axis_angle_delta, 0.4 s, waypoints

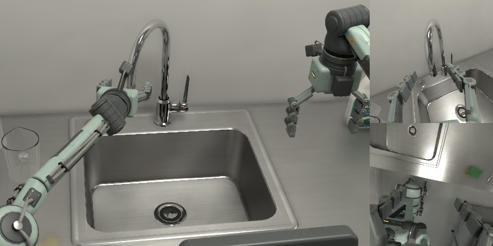R 508 -212 1246, 0 0 -100, 0 -100 0, 116. L 828 141 1167, 92 -25 -30, -26 -97 0, 80. Camera -403 255 1959, 79 -17 -59, -16 -98 6

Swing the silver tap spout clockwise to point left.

right position: 0.0 0.0 0.0; rotation: -0.54 -0.84 -0.03 0.1
left position: -6.4 1.7 2.1; rotation: 0.74 0.67 0.00 0.4; gripper: 11.6
